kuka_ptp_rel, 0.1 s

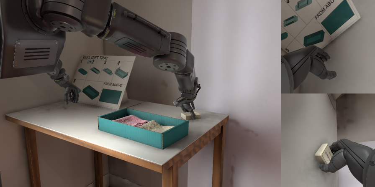R joints 68 28 -99 43 97 -18 -48, 705 -254 754, 35 -29 -89, 64 77 1, 45, tips 14 13 105, 17 71 105, 3 70 105, -10 71 102, -23 65 92. L joints 79 62 -111 99 45 -41 65, 526 317 788, -9 0 -100, -100 -4 9, 43, tips 12 -12 105, 18 -67 105, 3 -68 105, -11 -68 102, -24 -69 92. Torso joints 703. Base. Camera -332 -656 1082, 82 53 -20, 54 -84 -1

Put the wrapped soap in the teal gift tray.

R: PTP_REL {A1 0.36, A2 0.22, A3 -0.32, A4 0.48, A5 -0.37, A6 -0.08, A7 0.70}
R: GRIP(30.2)
L: GRIP(43.4)
